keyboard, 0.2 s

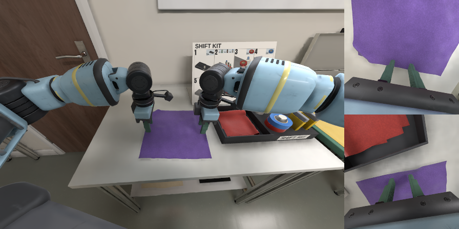R 123 357 309, 0 100 0, -3 0 -100, 36. L -95 356 316, -1 100 0, -2 0 -100, 36. Base. Head 14 43. Camera 387, 0 68 73, 100 0 0

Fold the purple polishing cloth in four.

R> a2 f10 w3 L> a1 f10 s1
